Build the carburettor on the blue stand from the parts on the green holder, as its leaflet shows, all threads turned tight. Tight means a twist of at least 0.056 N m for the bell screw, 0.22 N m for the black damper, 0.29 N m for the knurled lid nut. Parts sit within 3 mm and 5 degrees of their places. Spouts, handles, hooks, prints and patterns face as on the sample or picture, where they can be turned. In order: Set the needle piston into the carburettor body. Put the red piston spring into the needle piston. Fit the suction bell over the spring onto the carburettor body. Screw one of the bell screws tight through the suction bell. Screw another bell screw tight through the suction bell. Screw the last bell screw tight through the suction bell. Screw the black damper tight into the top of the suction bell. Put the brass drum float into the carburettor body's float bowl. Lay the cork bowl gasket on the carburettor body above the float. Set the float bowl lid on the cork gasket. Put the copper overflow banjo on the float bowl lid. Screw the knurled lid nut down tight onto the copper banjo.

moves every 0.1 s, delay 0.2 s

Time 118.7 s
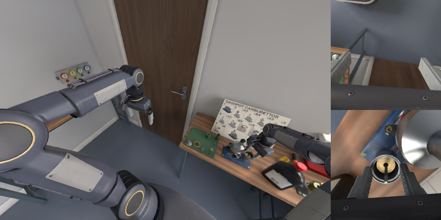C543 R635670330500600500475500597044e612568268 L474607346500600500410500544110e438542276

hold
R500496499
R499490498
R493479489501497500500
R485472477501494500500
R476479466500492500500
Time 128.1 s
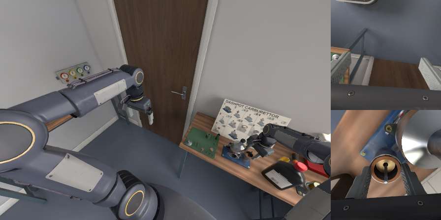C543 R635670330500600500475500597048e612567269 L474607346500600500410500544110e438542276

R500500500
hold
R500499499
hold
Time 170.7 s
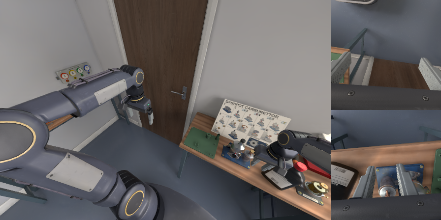C543 R617645303500600500414500551034e602547237 L474607346500600500410500544110e438542277

hold
hold
hold
hold
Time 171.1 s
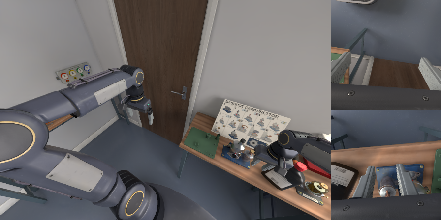C543 R617645303500600500414500551034e602547237 L474607346500600500410500544110e438542277

hold
hold
hold
hold
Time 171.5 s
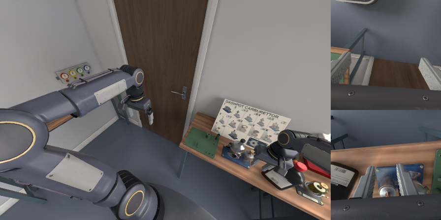C543 R617645303500600500414500551034e602547237 L474607346500600500410500544110e438542277

done
